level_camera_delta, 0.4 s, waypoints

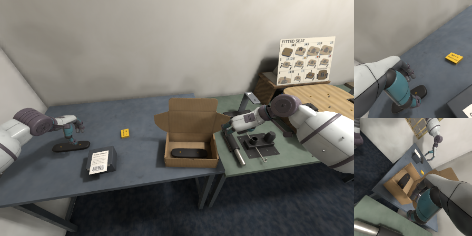R 278 567 487, -1 93 37, -100 1 -5, 35, tips 21 30 153, 30 85 154, 6 85 154. L -523 623 512, -1 100 0, 13 0 -99, 58, tips 22 -18 154, 33 -97 155, 9 -97 154. Base. Head 5 44. Camera 741, 0 69 72, 100 0 0

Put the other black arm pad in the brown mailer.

R500501500500500500501t500500500i500500500m500500500 L413537508500498500501t499501500i500498500m500498501 B500500500
